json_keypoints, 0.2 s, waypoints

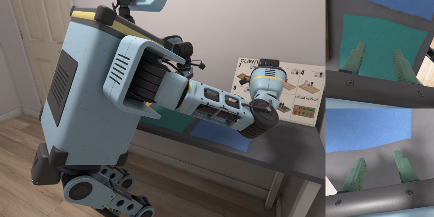R 590 -281 898, 1 0 -100, 87 50 1, 50. L 411 -5 936, 6 -13 -99, -88 -47 1, 50. Base. Camera -195 -695 1314, 50 74 -45, 83 -56 1
{"right": {"points": [589.1, -280.7, 1017.6, 559.7, -298.5, 897.4, 620.8, -263.6, 897.9]}, "left": {"points": [403.8, 10.9, 1055.1, 380.1, -21.1, 936.7, 441.9, 11.6, 936.1]}, "base": [0.0, 0.0, 0.000]}

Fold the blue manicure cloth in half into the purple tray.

{"right": {"points": [571.2, -298.2, 1021.6, 541.5, -315.6, 901.4, 602.5, -280.8, 901.8]}, "left": {"points": [420.0, -34.5, 1040.2, 392.9, -59.1, 920.7, 454.1, -25.3, 920.3]}, "base": [-0.1, -0.1, 0.000]}
